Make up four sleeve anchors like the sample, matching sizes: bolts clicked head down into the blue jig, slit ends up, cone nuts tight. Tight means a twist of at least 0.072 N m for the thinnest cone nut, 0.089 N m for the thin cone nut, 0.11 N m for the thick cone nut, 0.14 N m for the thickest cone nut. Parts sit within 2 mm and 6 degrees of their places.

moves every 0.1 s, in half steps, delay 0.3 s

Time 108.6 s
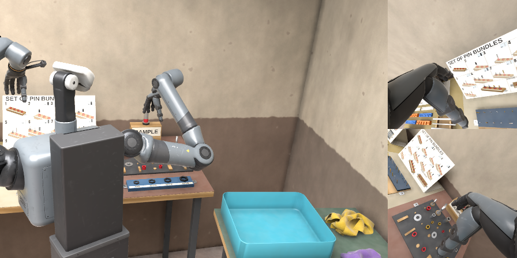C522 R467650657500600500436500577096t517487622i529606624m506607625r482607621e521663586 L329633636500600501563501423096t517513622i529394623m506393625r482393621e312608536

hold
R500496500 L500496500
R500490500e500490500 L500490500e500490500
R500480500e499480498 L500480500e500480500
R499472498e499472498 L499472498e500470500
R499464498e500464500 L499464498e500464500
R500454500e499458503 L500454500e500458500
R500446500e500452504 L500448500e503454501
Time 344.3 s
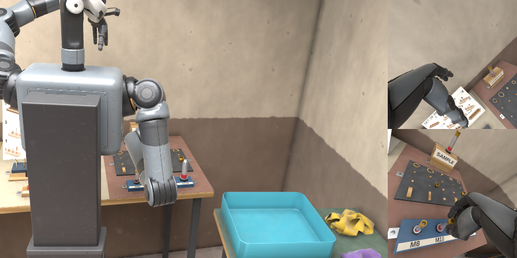C522 R473693617500600499528501596019t516530623i525564624m506566624r487541560e490656508 L408578666501600501513501401096t517513622i529394623m506393625r482393621e340554591

Ri500499500
hold
hold
R502488501500490500500t500496501i500503500m500503500
R502478504500480500500
R499470514500470500500m500503500
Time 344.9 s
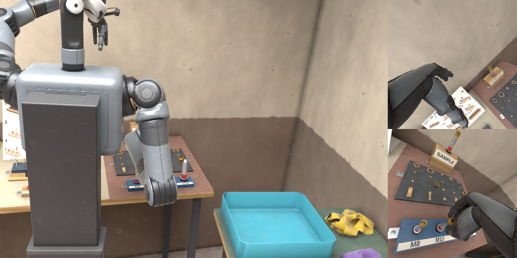C522 R473693617500600499528501596019t517529623i525565625m506565625r487540566e490656508 L408578666501600501513501401096t517513622i529394623m506393625r482393621e340554591

R494468525502464501500
R489476539500462500500
R486488547500462500500 L500500500
R485500551500464500500
R485508551500464500500
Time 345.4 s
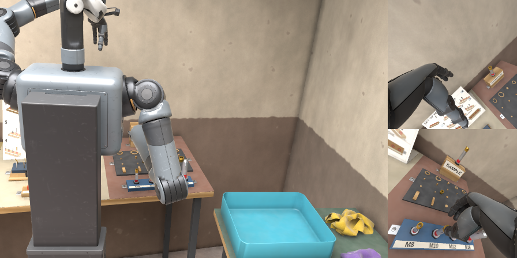C522 R472688620500600500507500600026t517526624i525568625m506568625r487540566e498655512 L408578666501600501513501401096t517513622i529394623m506393625r482393621e340554591

R486512549500462500500
R487514548500462503500
R487518548500464503500
R486520549502464501500
R486522547500462500500
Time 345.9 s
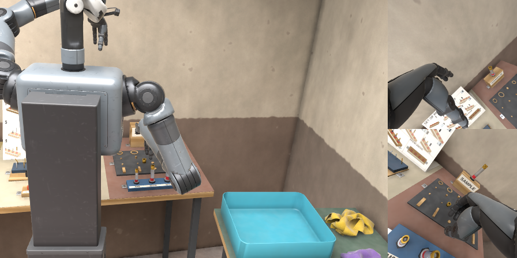C522 R468688635501600500468501595026t517526624i525568625m506568625r487540566e508655529 L408578666501600501513501401096t517513622i529394623m506393625r482393621e340554591

R486524547500462500500
R486524547502464501500
R487524545502464501500
R488524543500462500500
R488526543500462500500
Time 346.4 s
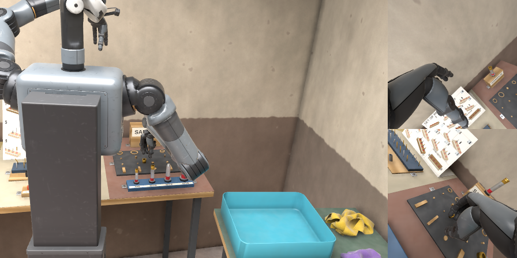C522 R464694648501600500437501578026t517526624i525568625m506568625r487540566e514651547 L408578666501600501513501401096t517513622i529394623m506393625r482393621e340554591

R486526542500464500500
R487526538500464500500
R490520530500466500500
R495514521502472501500
R497508510502484501500
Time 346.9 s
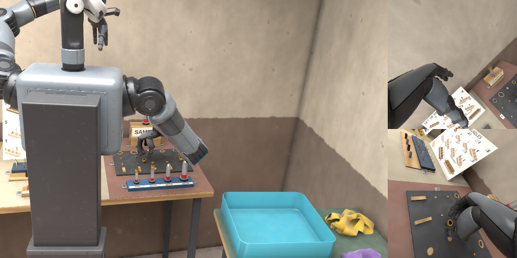C522 R460701660501600500414501551026t517526624i525568625m506568625r487540566e513647566 L408578666501600501513501401096t517513622i529394623m506393625r482393621e340554591

R499502502
hold
hold
R500518500
R502534501
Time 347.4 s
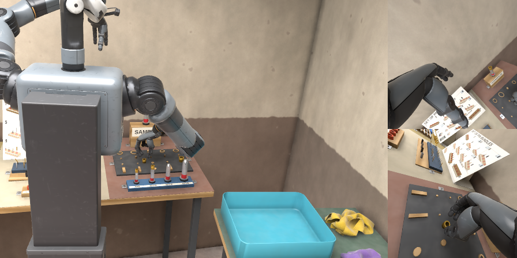C522 R459704664500600500407500536026t517526624i525568625m506568625r487540566e510644575 L408578666501600501513501401096t517513622i529394623m506393625r482393621e340554591

R500534500
R500524500500500500500
hold
R500502500
hold
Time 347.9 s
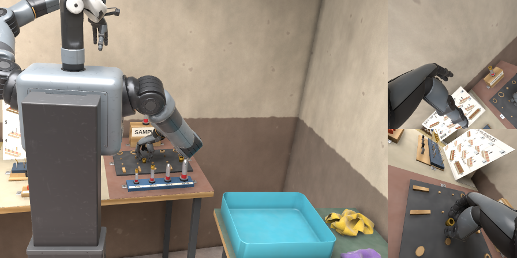C522 R459710664500600500407500536026t517526624i525568625m506568625r487540566e508645575 L408578666501600501513501401096t517513622i529394623m506393625r482393621e340554591

hold
Rt500505500i500498500m500497500
Rt500507500i500495500m500495500
Rm500495500
Rt500506500i500495500m500495500
Rt500505500i500495500m500495500
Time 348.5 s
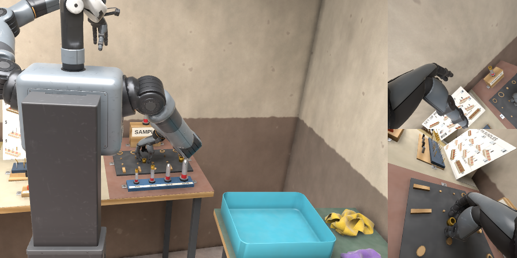C522 R459711664500600500407500536025t517526624i525568625m506568625r487540566e507645575 L408578666501600501513501401096t517513622i529394623m506393625r482393621e340554591

Rt500501500i500497500m500494500
Rt501504498i500499499m500498499
Rt501509497i500498499m500498498r500501498
R500498500t501511497i500498499m500498498r500500497
R498486499i500496499
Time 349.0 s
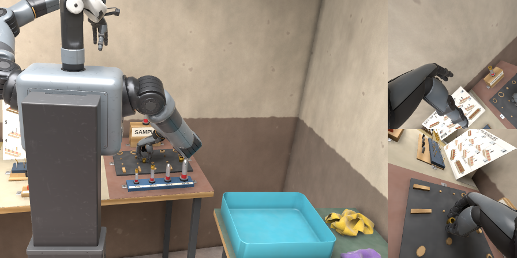C522 R459711664500600500407500536013t516532625i525562625m506561626r487540566e507645575 L408578666501600501513501401096t517513622i529394623m506393625r482393621e340554591

R502470497t501508498m500496498r500500497
R511450486t501507498m500495498r500500497
R521436471
R537434453r500500497
R552440436
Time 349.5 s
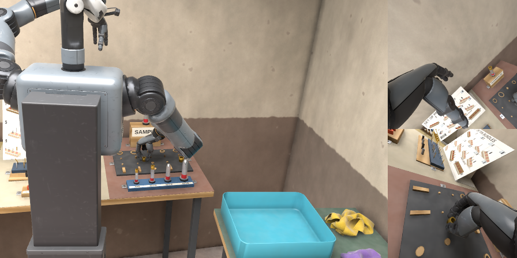C522 R459708664500600500407500536011t517534624i525562625m506562625r487540563e509645575 L408578666501600501513501401096t517513622i529394623m506393625r482393621e340554591

R560452425
R563462422t500507498r500501498
R565472419
R565478419e540476413
R560484422r500501499
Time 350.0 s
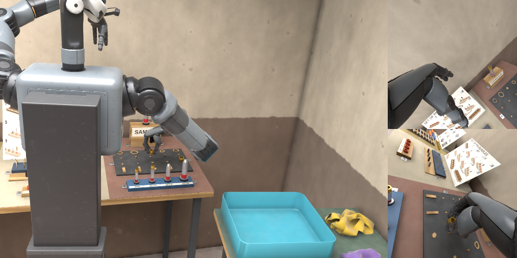C522 R470692650501600501407500536011t517534624i525562625m506562625r487540559e523641560 L408578666501600501513501401096t517513622i529394623m506393625r482393621e340554591

R554488430
R543494445
R531500461
R517502480
hold
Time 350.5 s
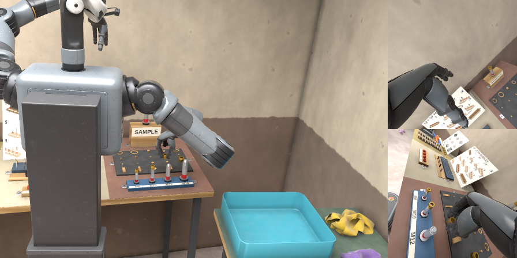C522 R487686629500600501407500536011t516534624i525562625m506562625r487542557e534634538 L408578666501600501513501401096t517513622i529394623m506393625r482393621e340554591

hold
hold
R500504493499500502500
R498508486498500503500
R498508489
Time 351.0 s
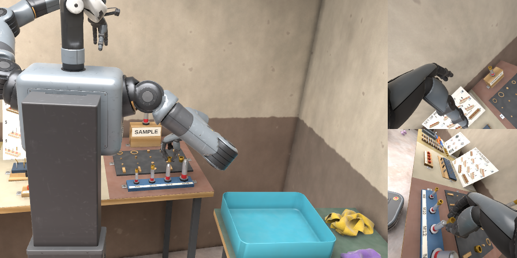C522 R491686624500600500407500536011t516534624i525562625m506562625r487542557e535632532 L408578666501600501513501401096t517513622i529394623m506393625r482393621e340554591

R498508496
R499508502
R499508502500502500500
R500506500500516500500
R500502497500532500500
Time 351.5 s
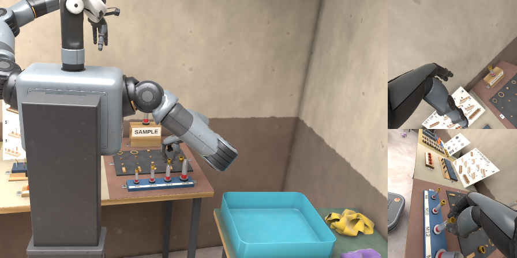C522 R491688622499600499407499536011t516534624i525562625m506562625r487542557e534632531 L408578666501600501513501401096t517513622i529394623m506393625r482393621e340554591

R500500497500538500500
R498500499500538500500
R500502500500538500500
R500500500502536501500
R498496499503522500500
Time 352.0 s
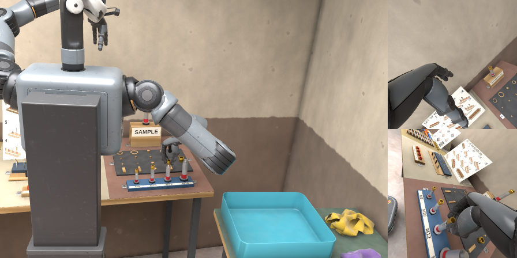C522 R490689622498600499415499553011t516534623i525562625m506562625r487542557e533633526 L408578666501600501513501401096t517513622i529394623m506393625r482393621e340554591

R500494500501508498500
R500494500
R500494500500500500500
Rt502507498r500501499
hold
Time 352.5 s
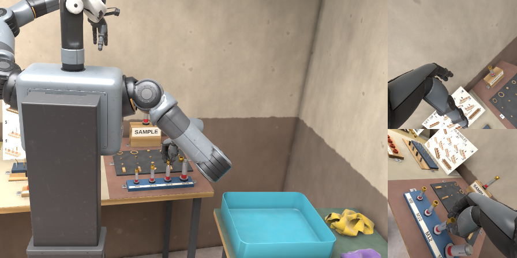C522 R490688622498600500431499572011t516534623i525562625m506562625r487542557e529636520 L408578666501600501513501401096t517513622i529394623m506393625r482393621e340554591

R500496500t502506499i500497499m500497499
R502500501500500497500t500502500i500499500m500499500r500499500
R500502503t499500500i500501500m500501500r500499501
R502502504t499499500i500501500m500502500
R504502505t499498500i500502500m500502500
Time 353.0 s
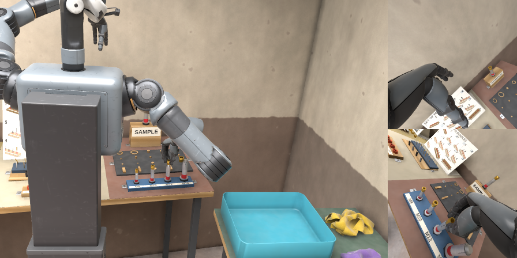C522 R490688622498600500431499572012t517534624i525562625m506562625r486543556e529635520 L408578666501600501513501401096t517513622i529394623m506393625r482393621e340554591

R509502512
R511500516t500499499
R499500514
R481500509t500499500i500499500r500499503
R465500487t501499500r500499505
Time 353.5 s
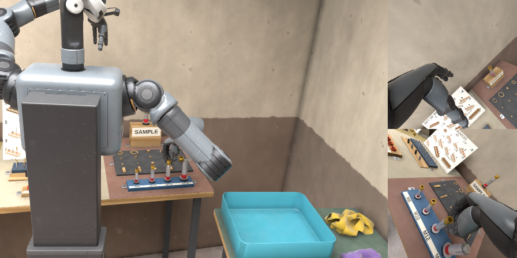C522 R492688624500600500431500572017t516531624i525565625m506564625r487542557e530636522 L408578666501600501513501401096t517513622i529394623m506393625r482393621e340554591

R461500466r500499505
R490500460500500500500r500499504
R529498474t504507499
R550500507t501502500r500500502
R551504535m500495498
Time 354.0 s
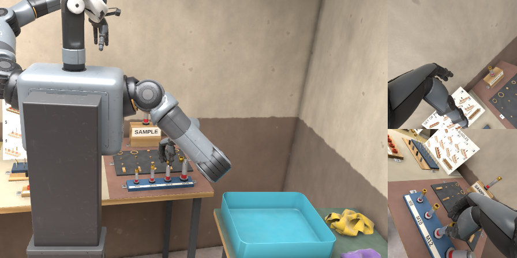C522 R486689622499600500431500572020t515527624i525564625m506564625r487541562e529637521 L409578666500600501512501401096t517513622i529394623m506393625r482393621e340554591

R517504537m500492497r500500501
R473504523i499493498m500497499
R448500489m500499500
R452496464i500499500m500501501r500500501
R485498459
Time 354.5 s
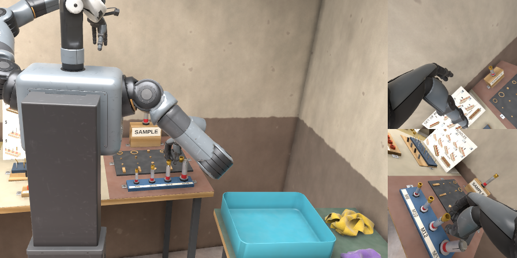C522 R494689625500600500430500572018t517530624i525566625m506564624r487541564e531635523 L407578666501600501513501401096t517513622i529394623m506393625r482393621e340554591

R529498477t503506499m500501500e501488471
R553502509t501502500r500500501 L499500502
R553504536m500495498
R517504537t500499500m500492498 L509502504
R475504521m500498499
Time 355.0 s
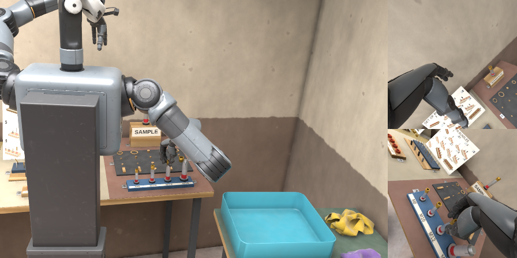C522 R490688620500600501431500572020t517530624i525563625m506570627r487540565e530635518 L407578666501600501513501401096t517513622i529394623m506393625r482393621e340554591

R448500489
R452496464
R485498459t503505500m500501501
R532498477t502506499
R554500510t500502500 L500500500
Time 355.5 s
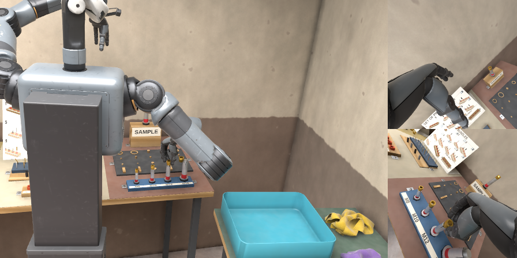C522 R488689624500600500431500572023t514524624i525563625m506563624r487540566e530636523 L409579667500600501512501401096t517513622i529394623m506393625r482393621e341554591

R554504538
R517504537m500492497
R472504521i499493498m500497499
R447500491m500499500
R453496466
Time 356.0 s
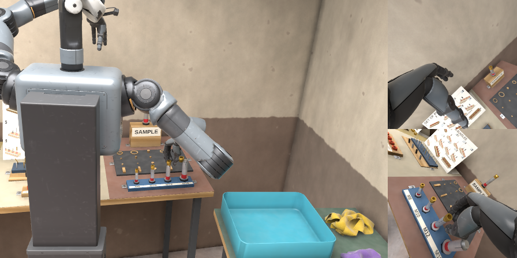C522 R494689625500600500431500572019t517530624i525568626m506565625r487540566e531634521 L407578666501600501513501401096t517513622i529394623m506393625r482393621e340554591

R488498459t504504499i500501500m500501500
R531498475t504507499
R553500509t501502500 L499500502
R553504536
R515504536t500499500i500498500m500492498 L508502503
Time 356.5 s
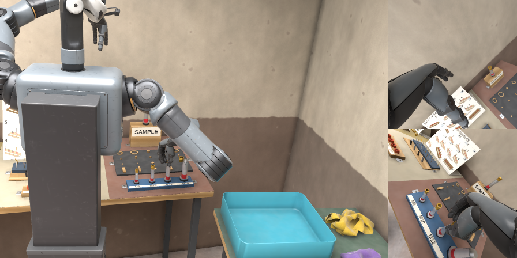C522 R488689620500600500431500572018t516529624i525563624m506565625r487540566e530635519 L408578666501600501512501401096t517513622i529394623m506393625r482393621e340554591

R472504521i499492499m500497499
R447500491m500499500
R453496466i500499500m500501500
R487498460t504505499
R531498475t503506499i500501500e501486471
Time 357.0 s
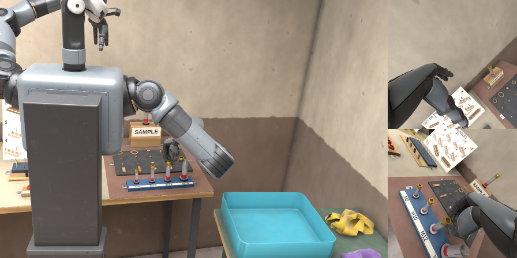C522 R490689626500600500431500572019t515528624i525563625m506563624r487540566e531635524 L409579667500600501513501401096t517513622i529394623m506393625r482393621e340554591

R553500509t500502500
R553504536m500495499
R517504537m500492498 L508500503
R473504523i499493499m500497500
R447500491m500499500
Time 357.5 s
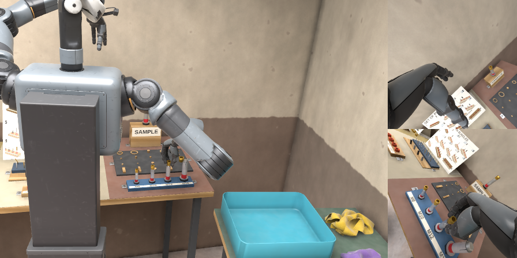C522 R492689622499600500430500572021t517530624i525568625m506567625r487540566e531633519 L407578666501600501513501401096t517513622i529394623m506393625r482393621e340554591

R453496466i500499500m500501500
R488498459t504505499
R531498475t504507499
R553500509t501502499
R553504536
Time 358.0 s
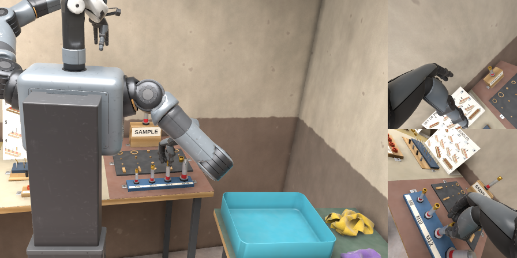C522 R486689621500600500431500572019t515527624i525563625m506563625r487540566e530635522 L408578666500600501512501401096t517513622i529394623m506393625r482393621e341554591

R517504537t500499500m500492498
R475504521m500497499
R447500491i500497499m500499500
R451496466m500501500
R487498460i500501500
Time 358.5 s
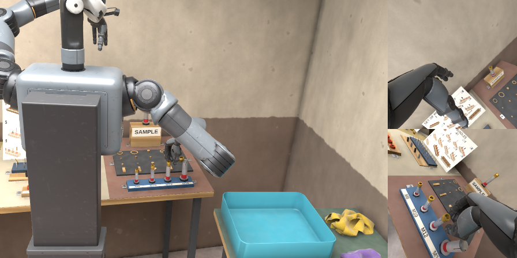C522 R493689626500600500431500572017t517530623i525564625m506563624r487540566e532633523 L408578667500600501513501401096t517513622i529394623m506393625r482393621e340554591

R532498477t503506499i500501500
R553502509t500502500
R553504536
R517504537m500492498
R473504520i499493499m500498500
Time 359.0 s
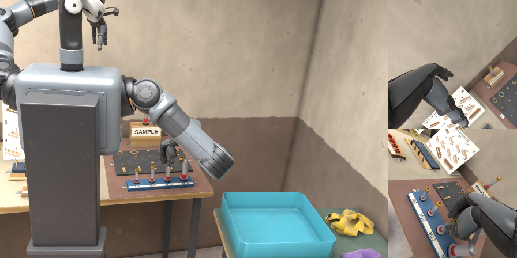C522 R490689620500600500431500572021t517530623i525564624m506570626r487540566e531633519 L407578666501600501513501401096t517513622i529394623m506393625r482393621e340554591

R448500489
R453496466i500499500
R487498460t504504499
R531498475t504506499i500501500e501486471
R553500509t501502500
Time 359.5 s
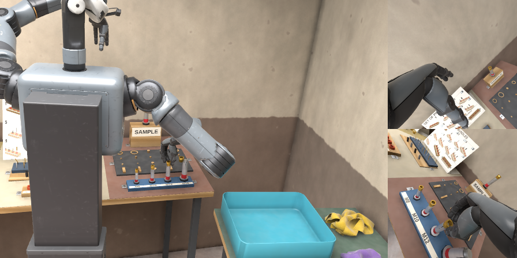C522 R488690624500600500431500572022t513524624i525563625m506563625r487540566e532634524 L409578667500600501512501401096t517513622i529394623m506393625r482393621e340554591

R554504535m500495498
R527504530t499500500m500492497
R493504510i499492499m500498499
R476500492i499494499
R475496484
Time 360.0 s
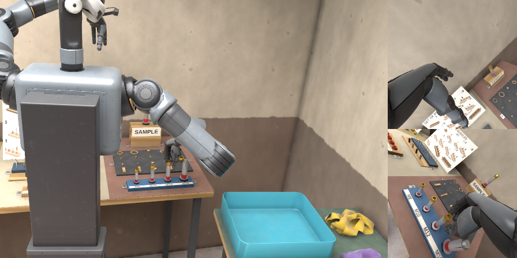C522 R494689624500600500431500572019t517530624i526569626m506564625r487540566e533632521 L407578666501600501513501401096t517513622i529394623m506393625r482393621e340554591

R483498485i500496499
Rm500501500
hold
hold
hold
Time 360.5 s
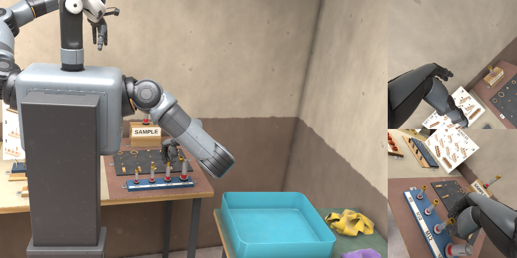C522 R490689622500600500431500572015t517531624i525562624m506563624r487540566e532633521 L407578666501600501513501401096t517513622i529394623m506393625r482393621e340554591

R508500509
R514502518i500499499
R503502520
R484502511i500499500
R467500488i500501501
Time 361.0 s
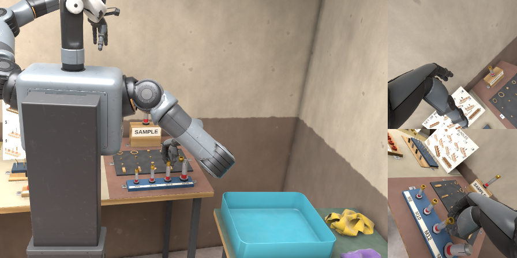C522 R491690624500600500431500572016t517530624i525563625m506564624r487540566e532633522 L408578666501600501513501401096t517513622i529394623m506393625r482393621e340554591

R461500466i500502501
R489500462t504506499
R529498477t504507499
R551498508t501502500
R554502535t500499500m500495499
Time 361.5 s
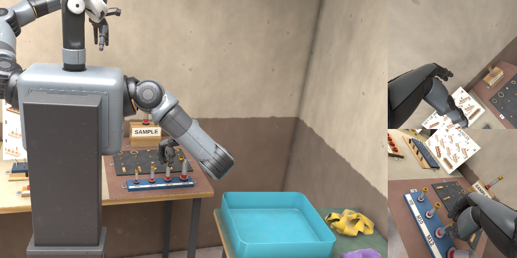C522 R486690621500600500431500572019t515528624i525563625m506564624r487540566e531634522 L409578666500600501512501401096t517513622i529394623m506393625r482393621e340554591

R517504537t499499500m500492498
R473504523i499492498m500498500
R450500490 L504500498
R453496465i500499500
R485498459i500501500 L491498496
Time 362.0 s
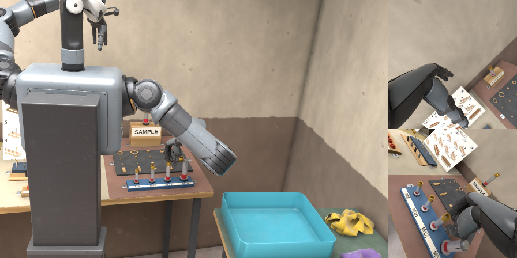C522 R493690626500600500431500572017t517530623i525565625m506563624r487540566e533632524 L408578666501600501513501401096t517513622i529394623m506393625r482393621e340554591

R528498476t503506499 L492498497
R553500509t501502500
R553504536
R517504537t500499500m500492497
R473502523i499493499m500498499
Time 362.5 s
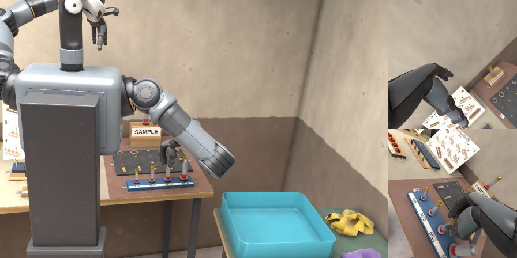C522 R489690620500600500431500572019t517530623i525563624m506568626r487540566e532632519 L407578666501600501513501401096t517513622i529394623m506393625r482393621e340554591

R448500489
R452496464
R487496460t503505499
R532498477t502506499e504484471
R553502509t501502500e508488499
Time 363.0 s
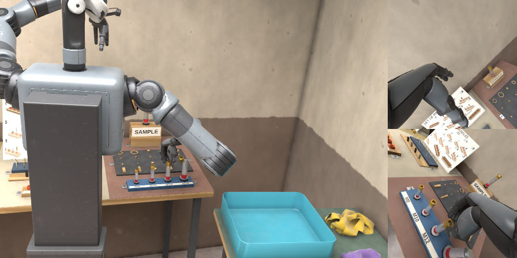C522 R488691624500600499431501572022t514524624i525563624m506563624r487540566e533633524 L409579667500600501512501401096t517513622i529394623m506393625r482393621e340554591

R555504536e510496527
R527504530i500499500m500493498
R494502511
R476500492i500495499m500499500
R477498483m500501500
